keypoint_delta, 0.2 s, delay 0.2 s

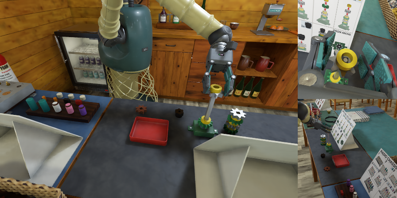R 233 272 429, -21 50 -84, -97 -1 24, 56. Camera 500, 0 60 80, 100 0 0

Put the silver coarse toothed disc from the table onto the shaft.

R500507501490501502509501497
